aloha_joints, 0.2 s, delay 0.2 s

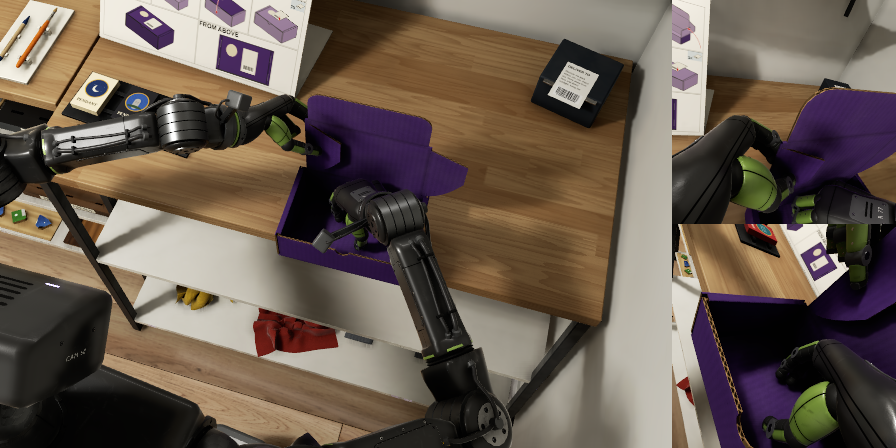R joints 47 39 -46 99 61 -69 -3, 521 -143 17, 1 0 -100, 70 71 0, 45, tips 15 17 125, 24 77 125, 6 77 125, -10 40 66, -22 40 59. L joints 69 26 -70 95 47 -47 95, 572 -64 146, 4 -79 -61, -100 -7 3, 5, tips 14 -40 122, 23 -59 124, 6 -59 124, -10 -43 56, -22 -42 51. Torso joints 364. Base. Camera -35 -328 1068, 46 17 -87, 37 -93 1
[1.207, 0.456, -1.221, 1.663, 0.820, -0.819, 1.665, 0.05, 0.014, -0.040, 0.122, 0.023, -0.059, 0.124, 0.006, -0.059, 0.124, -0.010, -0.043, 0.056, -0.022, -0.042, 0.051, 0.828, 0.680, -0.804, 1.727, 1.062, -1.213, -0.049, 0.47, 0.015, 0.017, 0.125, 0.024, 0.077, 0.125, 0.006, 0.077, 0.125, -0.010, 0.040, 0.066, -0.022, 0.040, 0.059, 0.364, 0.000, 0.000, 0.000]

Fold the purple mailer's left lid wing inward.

[1.200, 0.476, -1.218, 1.686, 0.819, -0.823, 1.668, 0.23, 0.014, -0.028, 0.123, 0.023, -0.069, 0.125, 0.006, -0.069, 0.124, -0.010, -0.042, 0.057, -0.022, -0.041, 0.052, 0.798, 0.680, -0.809, 1.720, 1.053, -1.176, -0.062, 0.31, 0.020, 0.030, 0.123, 0.024, 0.075, 0.125, 0.006, 0.077, 0.125, -0.010, 0.040, 0.066, -0.021, 0.040, 0.059, 0.363, 0.000, 0.000, 0.000]
